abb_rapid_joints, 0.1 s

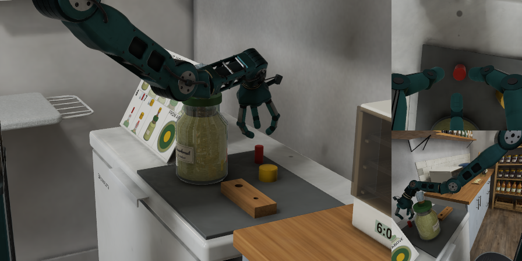R joints -29 45 51 37 -59 117, 609 357 110, 22 14 -97, -17 -97 -18, 40, tips 0 -29 153, 24 14 152, -24 14 152. Torso joints 755. Base. Camera 6 -1257 663, 24 92 -31, 97 -25 -1
MoveAbsJ [-28.7,45.3,51.1,36.6,-58.6,117.0], vmax, fine, tool0;
g_MoveTo 40.0;
Set_thumb [0.0,-28.7,152.6];
Set_index [24.2,14.0,152.2];
Set_middle [-24.5,14.1,152.2];
Set_torso [755.3];
Set_base [0.0,0.0,0.0];

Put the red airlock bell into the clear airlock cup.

MoveAbsJ [-28.5,45.5,49.8,37.1,-57.7,116.1], vmax, fine, tool0;
g_MoveTo 40.5;
Set_thumb [0.0,-28.8,152.6];
Set_index [24.7,14.0,152.3];
Set_middle [-25.0,14.8,152.3];
